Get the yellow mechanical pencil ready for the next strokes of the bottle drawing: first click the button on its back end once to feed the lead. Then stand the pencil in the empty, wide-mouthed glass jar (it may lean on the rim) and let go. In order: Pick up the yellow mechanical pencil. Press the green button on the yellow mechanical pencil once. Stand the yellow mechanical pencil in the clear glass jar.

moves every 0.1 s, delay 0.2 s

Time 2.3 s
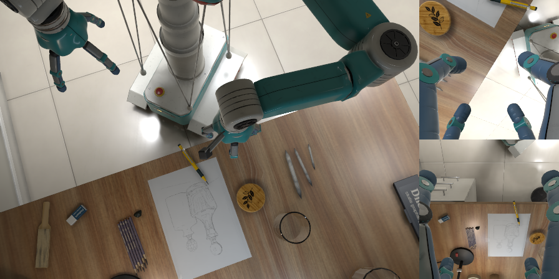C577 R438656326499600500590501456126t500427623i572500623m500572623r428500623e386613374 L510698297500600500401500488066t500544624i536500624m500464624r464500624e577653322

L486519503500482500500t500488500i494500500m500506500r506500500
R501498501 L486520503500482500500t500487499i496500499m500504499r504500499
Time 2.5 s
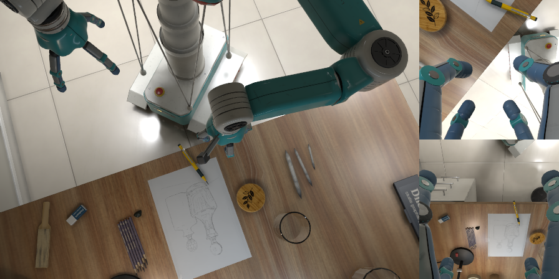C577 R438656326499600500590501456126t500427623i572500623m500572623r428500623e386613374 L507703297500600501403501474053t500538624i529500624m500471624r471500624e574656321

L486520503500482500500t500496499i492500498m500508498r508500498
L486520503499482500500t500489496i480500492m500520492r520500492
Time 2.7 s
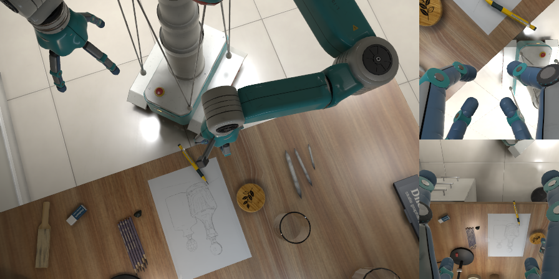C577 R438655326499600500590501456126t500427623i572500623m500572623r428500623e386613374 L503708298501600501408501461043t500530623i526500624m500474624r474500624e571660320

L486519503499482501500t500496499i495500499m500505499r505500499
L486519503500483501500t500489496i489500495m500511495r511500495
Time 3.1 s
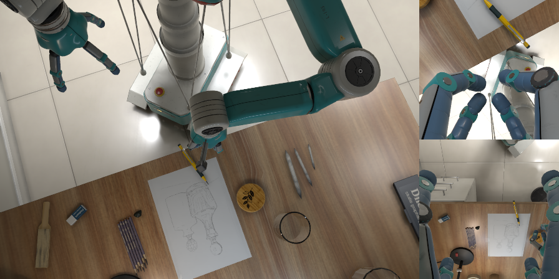C577 R439655326499600500590501456126t500427623i572500623m500572623r428500623e386613374 L497717299500600500422500438022t500521621i514500620m500486620r486500620e566667319

L487520503500482500500
L487520502500482500500i505500501m500495501r495500501
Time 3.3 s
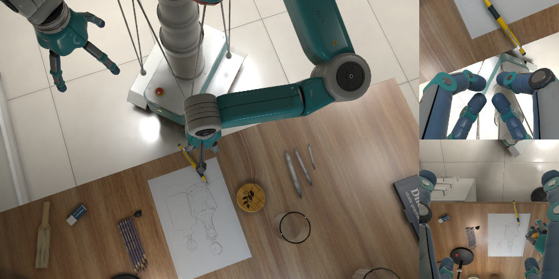C577 R439655326499600500590501456126t500427623i572500623m500572623r428500623e386613374 L494722299500600500431501428029t500522622i519500622m500481622r481500622e563670319

L487520502500482500500
L488521502500482500500
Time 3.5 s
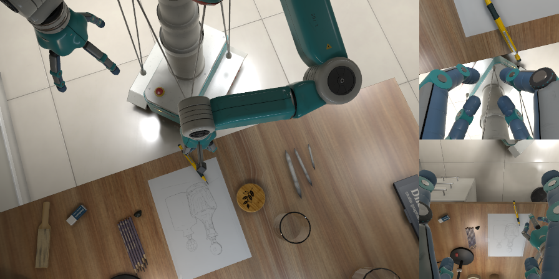C577 R439655326499600500590501456126t500427623i572500623m500572623r428500623e386613374 L491726300500600501442501419035t500524623i524500623m500476623r476500623e560674319

L489521501499482500500
L490521500499483500500
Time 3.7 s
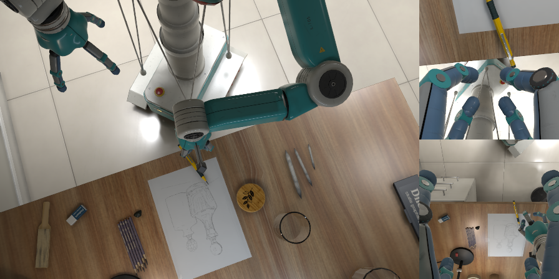C577 R439655326499600500590501456126t500427623i572500623m500572623r428500623e386613374 L488731300500600501454501411035t500524623i524500623m500476623r476500623e558678319

L490521501500483500500
L490519501500485500500
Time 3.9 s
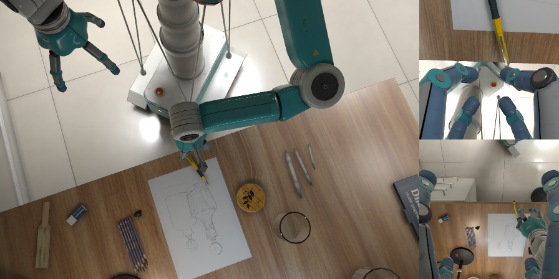C577 R439655326499600500590501456126t500427623i572500623m500572623r428500623e386613374 L486736300500600500466500406036t500524623i524500623m500476623r476500623e555681320

L492515500500488501500
L494511500500492501500
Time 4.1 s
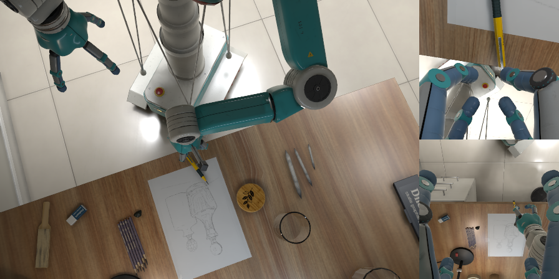C577 R439655326499600500590501456126t500427623i572500623m500572623r428500623e386613374 L484741300501600500477500403036t500524623i524500623m500476623r476500623e552684321

L495509501500496500500
L497506501
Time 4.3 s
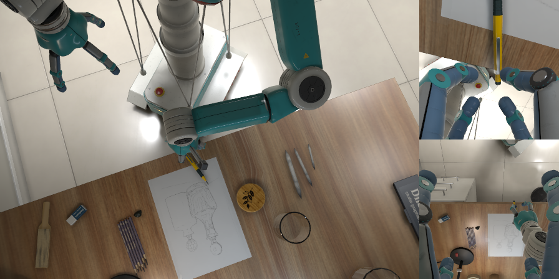C577 R439655326499600500590501456126t500427623i572500623m500572623r428500623e386613374 L482744300500600500484500401036t500524623i524500623m500476623r476500623e551686322

hold
L500499501
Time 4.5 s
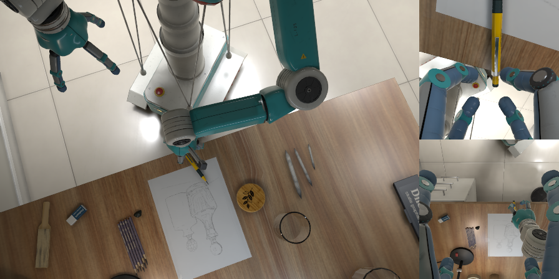C577 R439655326499600500590501456126t500427623i572500623m500572623r428500623e386613374 L481746300500600501485501401036t500524623i524500623m500476623r476500623e550687322

hold
hold
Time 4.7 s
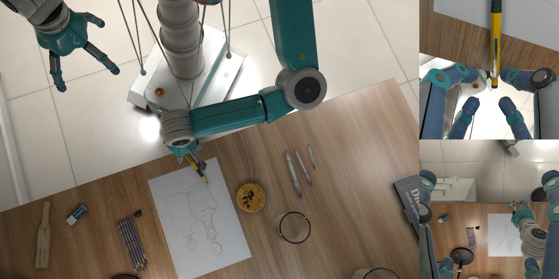C577 R439655326499600500590501456126t500427623i572500623m500572623r428500623e386613374 L481746300500600500485501401036t500524623i524500623m500476623r476500623e550687322

hold
hold
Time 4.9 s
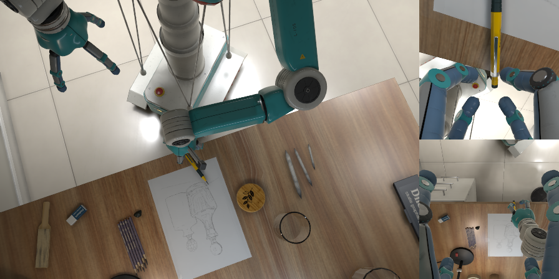C577 R439655326499600500590501456126t500427623i572500623m500572623r428500623e386613374 L481746300500600500485500401036t500524623i524500623m500476623r476500623e550687322

L501497501
hold
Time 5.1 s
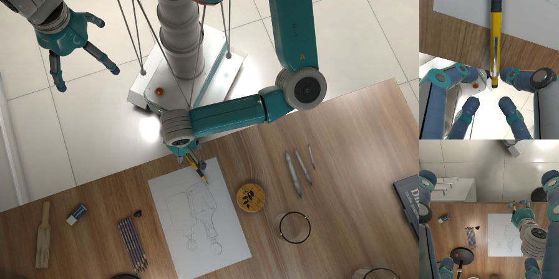C577 R439655326499600500590501456126t500427623i572500623m500572623r428500623e386613374 L481746300500600500485500401036t500524623i524500623m500476623r476500623e550687322

hold
hold
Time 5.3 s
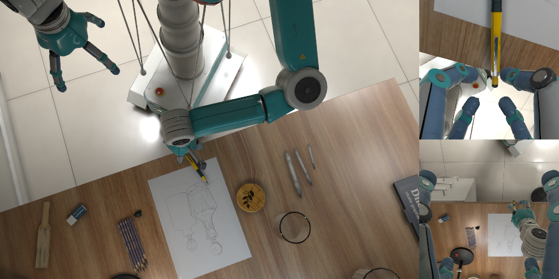C577 R439655326499600500590501456126t500427623i572500623m500572623r428500623e386613374 L481746300500600500485500401036t500524623i524500623m500476623r476500623e550687322

L500502498
L500506495499500500500
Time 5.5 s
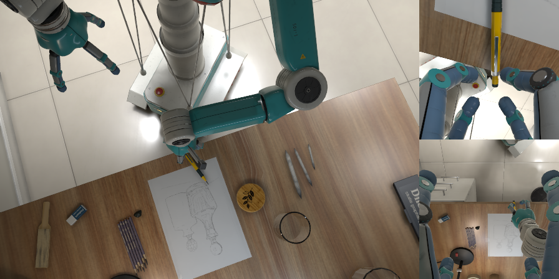C577 R439655326499600500590501456126t500427623i572500623m500572623r428500623e386613374 L481746300500600500485500401036t500524623i524500623m500476623r476500623e550687322

L499510494
L500513495500499500500
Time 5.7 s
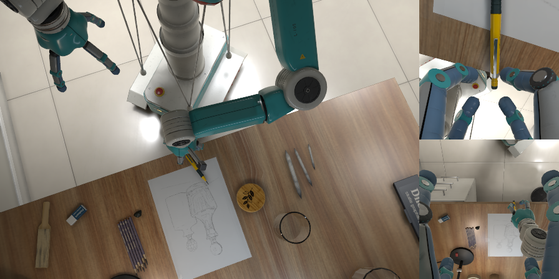C577 R439655326499600500590501456126t500427623i572500623m500572623r428500623e386613374 L481747299500600500485500401036t500524623i524500623m500476623r476500623e549687322

L500512497
L500511498
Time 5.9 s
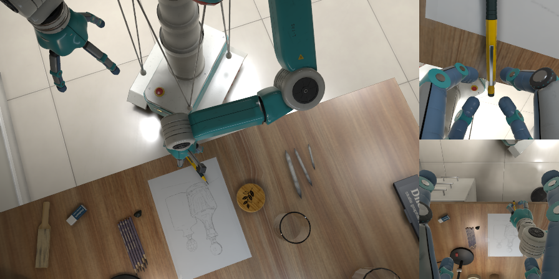C577 R439655326499600500590501456126t500427623i572500623m500572623r428500623e386613374 L481750297500600500485500401036t500524623i524500623m500476623r476500623e548688322

L500509499
L500506501
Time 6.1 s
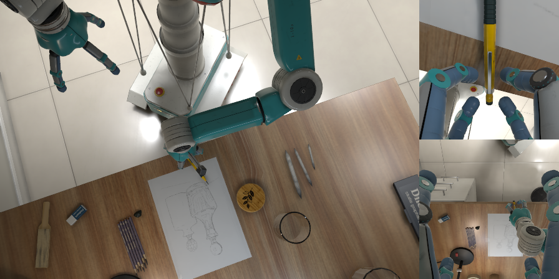C577 R439655326499600500590501456126t500427623i572500623m500572623r428500623e386613374 L481753297500600500486500401036t500524623i524500623m500476623r476500623e548689323

L500504501
L500503501
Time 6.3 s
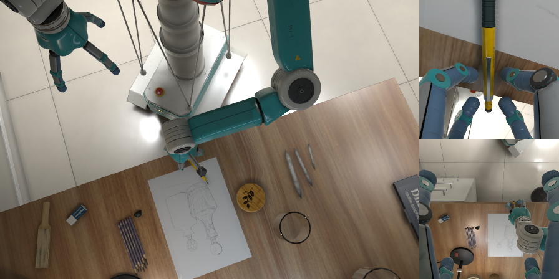C577 R439655326499600500590501456126t500427623i572500623m500572623r428500623e386613374 L481754297500600500486500401035t500524623i524500623m500476623r476500623e547689323

L500501501i500500501
Lr500500501
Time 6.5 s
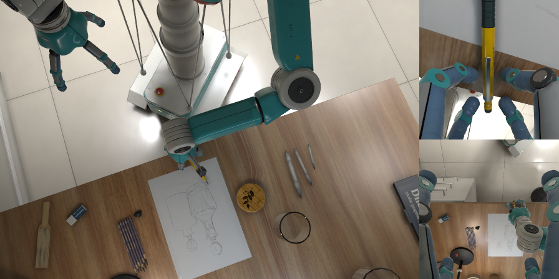C577 R439655326499600500590501456126t500427623i572500623m500572623r428500623e386613374 L481754297500600499486499401035t500524623i524500622m500476623r476500623e547689323

L500500501
hold
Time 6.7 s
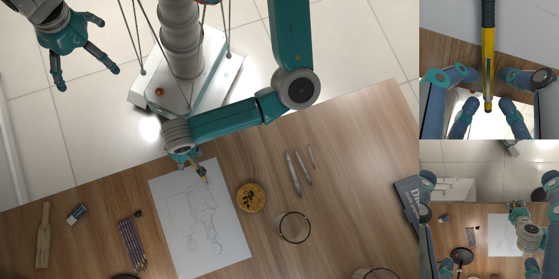C577 R439655326499600500590501456126t500427623i572500623m500572623r428500623e386613374 L481754297500600500486500401035t500524623i524500623m500476623r476500623e547689323

L501500501
hold
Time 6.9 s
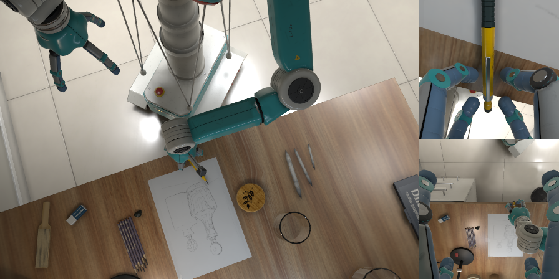C577 R439655326499600500590501456126t500427623i572500623m500572623r428500623e386613374 L481754297500600500486500401036t500524623i524500623m500476623r476500623e547689323

hold
Lt500495500i495500500m500504500r505500500
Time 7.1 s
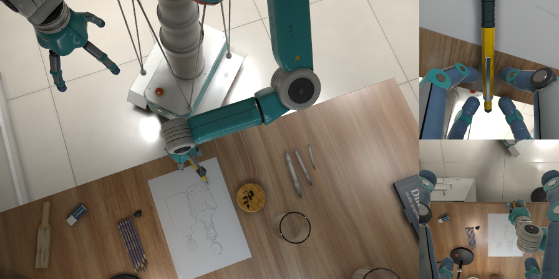C577 R439655326499600500590501456126t500427623i572500623m500572623r428500623e386613374 L481754297500600500486500401036t500524623i524500623m500476623r476500623e547689323

hold
Lt500495500i495500500m500504500r506500500
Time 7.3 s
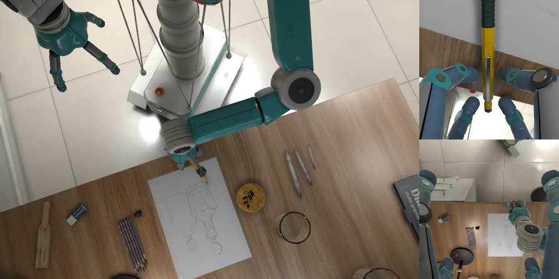C577 R439655326499600500590501456126t500427623i572500623m500572623r428500623e386613374 L481754297500600500486500401034t500524623i524500623m500476623r476500623e547689323

Lt500495500i495500500m500505500r506500500
Lt500495500i495500500m500505500r505500500
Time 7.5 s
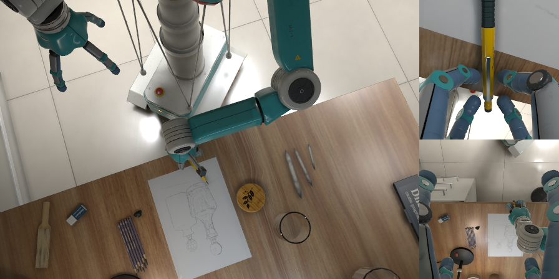C577 R439655326499600500590501456126t500427623i572500623m500572623r428500623e386613374 L481754297500600500486500401028t500520623i520500623m500479623r480500623e547689323

L501500502t500495500i495500500m500505500r506500500
Lt500495500i495500500m500505500r506500500
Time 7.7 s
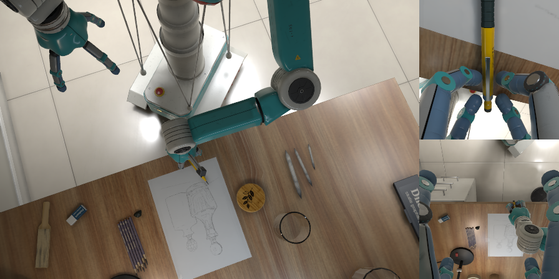C577 R439655326499600500590501456126t500427623i572500623m500572623r428500623e386613374 L481754297500600500486500401022t500517623i518500623m500482623r483500623e547689323

Lt500500499i499500500m500505500r506500500
L501500501500500500500t500497499i495500498m500505498r505500498
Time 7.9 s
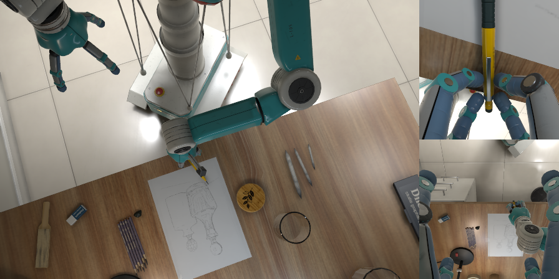C577 R439655326499600500590501456126t500427623i572500623m500572623r428500623e386613374 L481754297500600500486500401018t500515624i516500624m500483623r485500624e548689323

Lt500494497i490500495m500508495r509500495
hold
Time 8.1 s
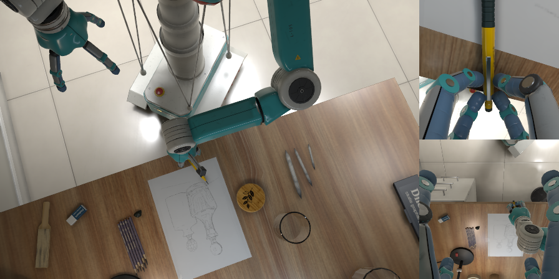C577 R439655326499600500590501456126t500427623i572500623m500572623r428500623e386613374 L481754297500600500486500401017t500515623i516500624m500485624r486500624e548689323

Li492500496
Li493500497m500506498
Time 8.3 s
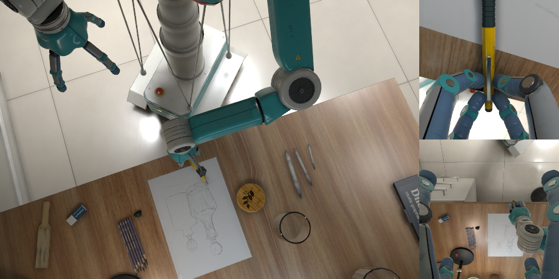C577 R439655326499600500590501456126t500427623i572500623m500572623r428500623e386613374 L481754297500600500486500401014t500513623i514500623m500486622r487500623e548689323

Lm500505498
hold
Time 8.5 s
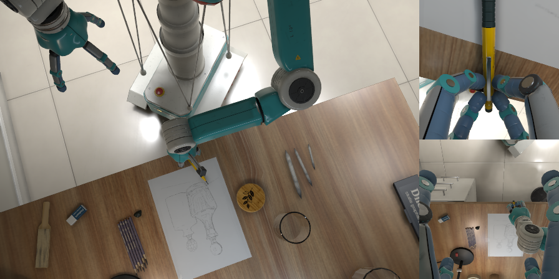C577 R439655326499600500590501456126t500427623i572500623m500572623r428500623e386613374 L481754297500600500486500401013t500513623i514500623m500486622r487500623e548689323

hold
L501500501
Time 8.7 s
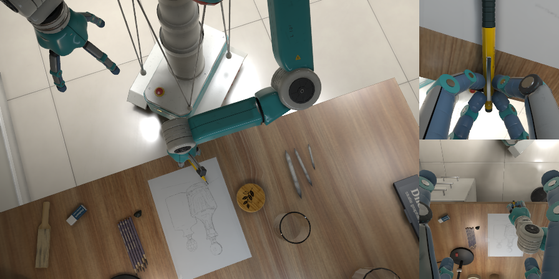C577 R439655326499600500590501456126t500427623i572500623m500572623r428500623e386613374 L481754297500600500486500401014t500513623i514500623m500486622r487500623e548689323

hold
hold
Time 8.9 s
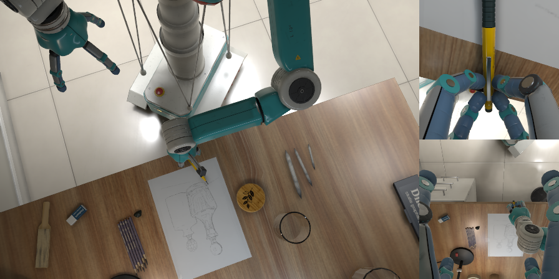C577 R439655326499600500590501456126t500427623i572500623m500572623r428500623e386613374 L481754297500600500486500401014t500513623i514500623m500486622r487500623e548689323

hold
Rt500501501
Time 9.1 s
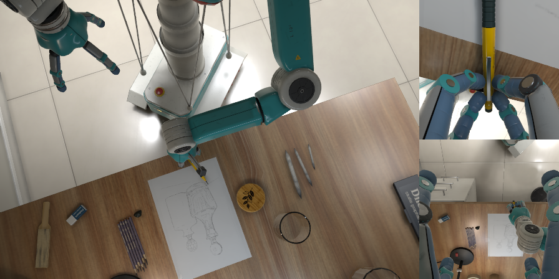C577 R439655326499600500590501456126t500427623i572500623m500572623r428500623e386613374 L481754297500600500486500401014t500513623i514500623m500486622r487500623e548689323

Rt500512505i493500503m500493503r507500503
Rt500541509i474500508m500474508r526500508
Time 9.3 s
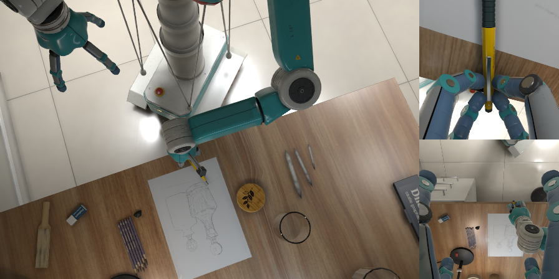C577 R439655326499600500590501456126t500428623i572500623m500572623r428500623e386613374 L481754297500600500486500401014t500513623i514500623m500486622r487500623e548689323

Rt500566502i455500508m500455508r545500508
Rt500579484i454500504m500454504r546500504
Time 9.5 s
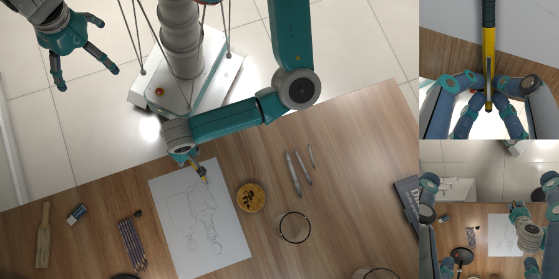C577 R439655326499600500590501456110t500442629i565500626m500565626r435500626e386613374 L481754297500600500486500401014t500513623i514500623m500486622r487500623e548689323

Rt500560477i470500501m500470501r530500501
hold
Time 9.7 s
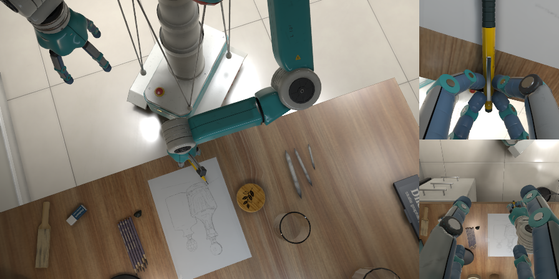C577 R439655326499600500590501456031t500491629i536500632m500536632r464500632e386613374 L481754297500600500486500401014t500513623i514500623m500486622r487500623e548689323

Ri495500499m500495499r505500499
Rt500500499i494500497m500493496r506500497
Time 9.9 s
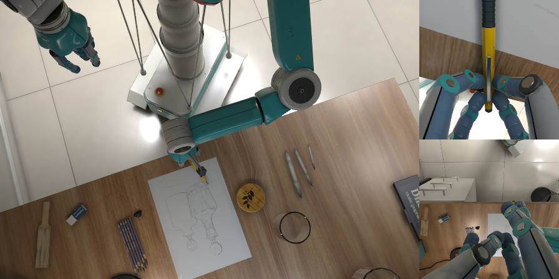C577 R439655326499600500590501456000t500520614i524500632m500526632r476500632e386613374 L481754297500600500486500401014t500513623i514500623m500486622r487500623e548689323

Rt500493505i493500486m500489486r507500486 Lt500495497m499504498
Rt500486508i496500471m500491470r504500471
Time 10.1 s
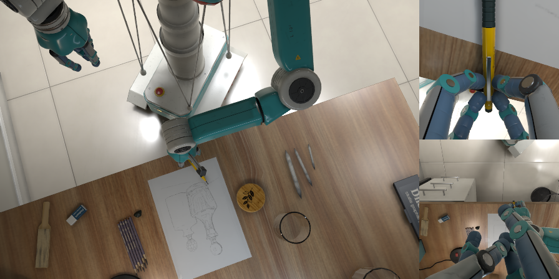C577 R439655326499600500590501456000t500520613i520500630m500525631r480500630e386613374 L481754297500600500486500401014t500513623i514500623m500486622r487500623e548689323

Rt500482509i500500465m500496464r500500465
Rt500481509i506500476m500497469r494500476
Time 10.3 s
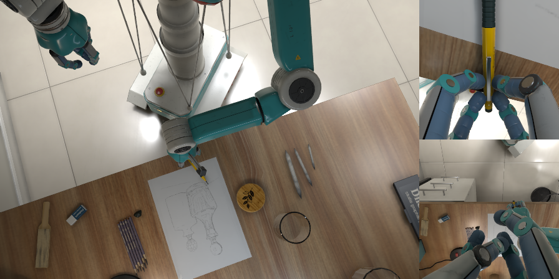C577 R439655326499600500590501456000t500518615i512500618m500523623r488500618e386613374 L481754297500600500486500401013t500513622i514500623m500486622r487500623e548689323

Rt500489505m500498483
Ri505500498m500503497r495500498
